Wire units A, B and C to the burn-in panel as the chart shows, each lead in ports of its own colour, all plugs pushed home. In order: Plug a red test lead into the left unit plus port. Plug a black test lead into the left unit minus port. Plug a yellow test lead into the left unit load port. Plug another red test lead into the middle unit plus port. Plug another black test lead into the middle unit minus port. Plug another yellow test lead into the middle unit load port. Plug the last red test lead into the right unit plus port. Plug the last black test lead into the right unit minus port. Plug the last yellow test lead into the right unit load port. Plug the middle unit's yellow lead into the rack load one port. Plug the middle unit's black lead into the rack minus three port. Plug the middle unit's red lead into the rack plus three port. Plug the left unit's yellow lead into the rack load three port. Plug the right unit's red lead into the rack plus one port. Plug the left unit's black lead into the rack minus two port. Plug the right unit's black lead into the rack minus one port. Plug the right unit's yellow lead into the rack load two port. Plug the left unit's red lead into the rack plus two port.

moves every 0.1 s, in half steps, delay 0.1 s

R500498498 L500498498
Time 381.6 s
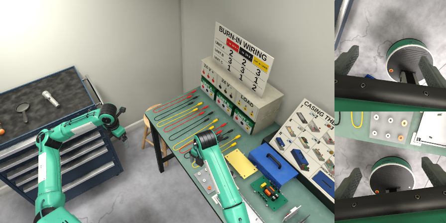C548 R521753384500600500578500437110e545735302 L418753427500600500578500438110e335738422

R500496498 L499494496
R501488496e498490502 L501486496e504490501
R501476496e500478500 L502476498e504478501
R501464496e500468502 L502466498e502466502
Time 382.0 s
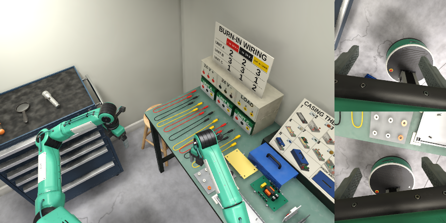C548 R522751384500600500578500437110e545733302 L418750427500600500578500438110e335736422

R499456496e498460502 L499456496e502458502
R500448498e497454505 L499448496e506456501
R500446498e497454505 L499444496e509456502
R500448498e497454505 L502446498e507456503
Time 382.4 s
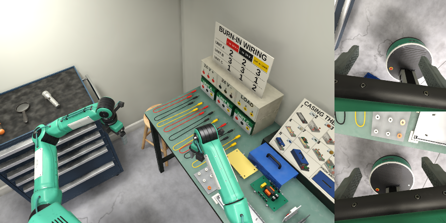C548 R521740384500600500578500437110e544723302 L418740426500600500578500438110e335727422

R499454496e498456502 L502452498e504454501
R501456496e498458502 L500456498e504458501
R501458496e498462502 L499458496e502462502
R500456498e498460502 L499456496e504460501
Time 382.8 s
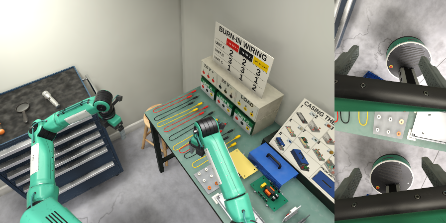C548 R522731384500600500578500437110e544714302 L418731426500600500578500438110e335717422

R499458496e498460502 L500458498e504458501
R499460496e498462502 L500458498e504460501
R501462496e498464502 L501460496e504464501
R502464498e498468502 L501464496e504466501
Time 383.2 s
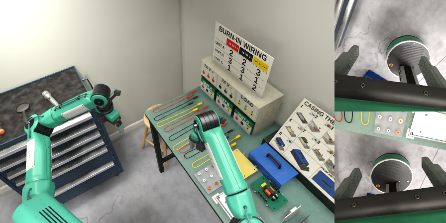C548 R521723384500600500578500437110e544706302 L418722426500600500578500438110e335709422

R500464498e498468502 L502464498e504466501
R499464496e498466502 L500464498e504466501
R499464496e498466502 L499462496e504468501
R501464496e498468502 L499464496e504468501
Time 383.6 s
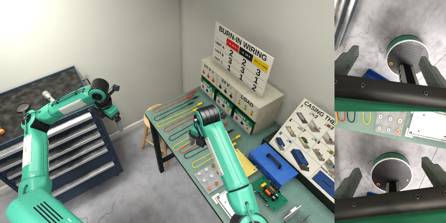C548 R521716384500600500578500437110e544699302 L418715427500600500578500438110e335702422

R500468498e498470502 L501468496e504470501
R500470498e498472502 L502468498e504470501
R499470496e498472502 L502468498e503472503
R501460496e498466502 L499460496e504464501
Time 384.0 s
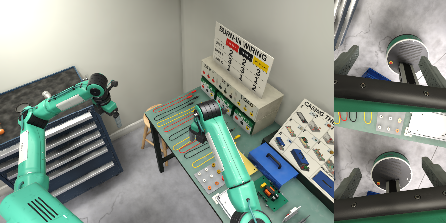C548 R521709384500600500578500437110e544692302 L418709427500600500578500438110e335695422

R501462496e498466502 L499464496e504466501
R499466496e498468502 L499464496e504468501
R499470496e500470502 L501468496e504470501
R502474498e500472502 L502474498e500468502
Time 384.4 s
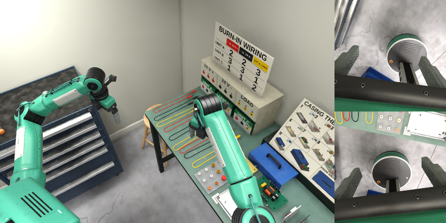C548 R521702384500600500578500437110e544685302 L418701427500600500578500438110e335688422

R502486498 L502486498
L499494496
hold
hold
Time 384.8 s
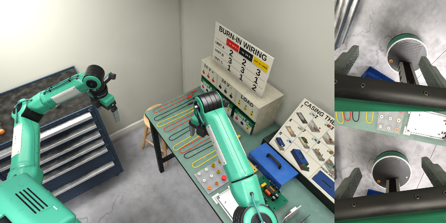C548 R522701384500600500578500437110e545683302 L418700427500600500578500438110e335686422

hold
hold
B502501498
B508502494
B516504489
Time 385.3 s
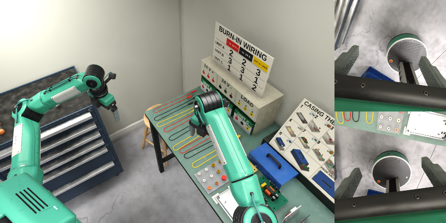C548 R522700384500600500577500437110e545683302 L419700427501600501578500437110e336686423

B525507483
R504502501 B532509477
B539510473
B545511469
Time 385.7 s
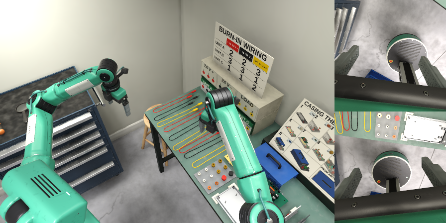C548 R535701389500600500573500432110e552683305 L434700438500600500574500432110e351686439

B550512465
B553513462
B555514461
B556514461
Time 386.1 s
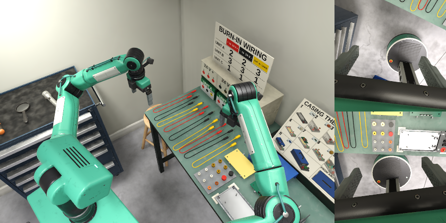C548 R557701394500600500566500424110e565683309 L462700454500600500566500425110e379686464

B556513461
B554513462
B550513464
B546512467
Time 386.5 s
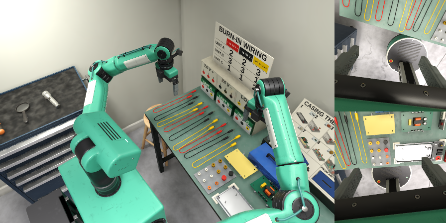C548 R580701397500600500557500418110e578683311 L492700467500600500557500418110e411685486

B541510471
B535509476
B527507481
B519505486
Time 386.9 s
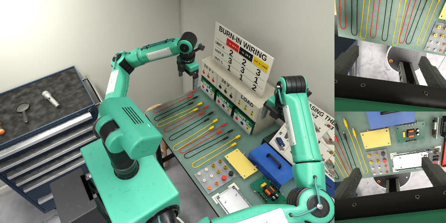C548 R595701398500600500551500414110e587683312 L513700474500600500551500414110e433685499

B511503492
hold
hold
hold
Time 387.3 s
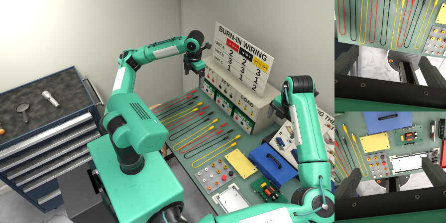C548 R597700397500600500549500413110e589683312 L516700475500600500550500413110e437685501

hold
hold
hold
L499498496
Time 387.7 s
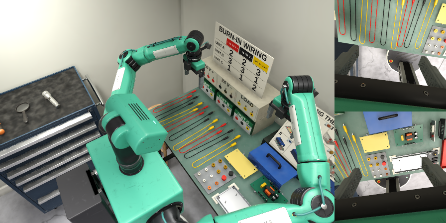C548 R597701397500600500549500413110e589683312 L516700475500600500550500413110e437686501

hold
hold
hold
L496516519502500498460e478494501
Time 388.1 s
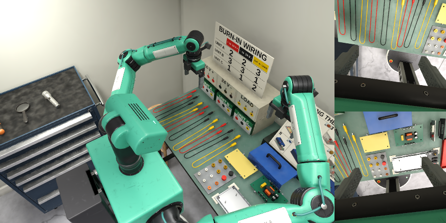C548 R597700397500600500549500413110e589683312 L516700475500600500550500413110e437686501

L491536545503500495460e455492501
L486552567504500491460e437500501
L484560579506500489460e441516500
L486566585506500489466e443530500
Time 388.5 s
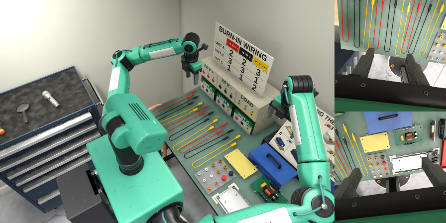C548 R597700397500600500549500413110e589683312 L514710488506600503550500413036e425686501

L488568585506500490500e449530499
L487566583508500490500e450522496
L485566583508500490500e454524496
L485564583508500488500e462528496
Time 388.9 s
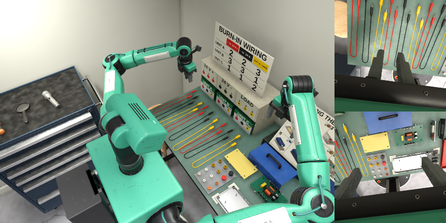C548 R597701397500600500549500413110e589683312 L511725506513599507550500413023e414691500

L486566585506498489500
L486566585506500489500
L486566585508500488500
L486566585508500488500
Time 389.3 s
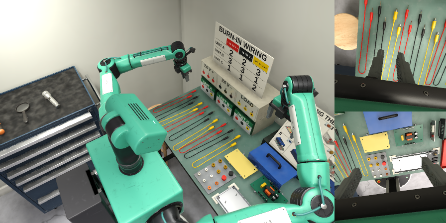C548 R597700397500600500549500413110e589683312 L508740525520597511550499413023e407696499

L487564581508500490500
L488552568506500490500
L492538549505500493500
L495518526
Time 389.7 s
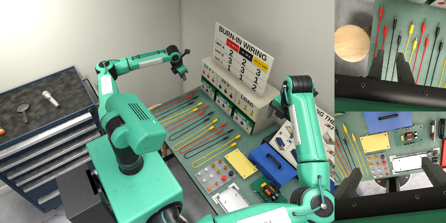C548 R597700397500600500549500413110e589683312 L506751540526595515550500413023e404699499

L499504506
hold
hold
hold
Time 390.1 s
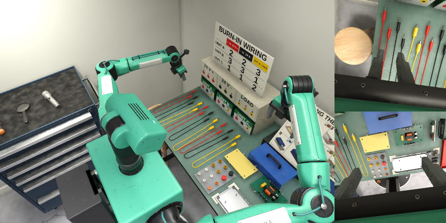C548 R597700397500600500549500413110e589683312 L506752541527595515550500413023e405699499

hold
L499496494
L499494494
hold
L499496496
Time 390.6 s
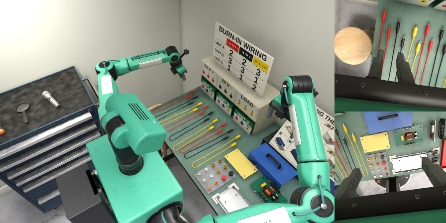C548 R597700397500600500549500413110e589683312 L506752541527595515550500413023e404699499

hold
hold
L508520509502500498500
L519544521501500496500
L527568531503500495500
